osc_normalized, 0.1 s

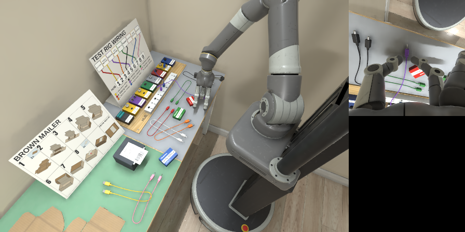R 467 -152 848, 0 0 -100, -46 89 0, 19, tips 0 -22 176, 30 124 157, 0 20 178, -30 125 157. Base. Camera 64 595 1777, 37 -44 -82, -76 -65 0

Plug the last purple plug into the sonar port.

[-0.002, -0.002, -0.041, 0.000, 0.000, 0.000, 0.76, 0.000, 0.000, 0.000, 0.000, 0.000, 0.000, 0.000, 0.000, 0.000, 0.000, 0.000, 0.000, 0.000, 0.000, 0.000]
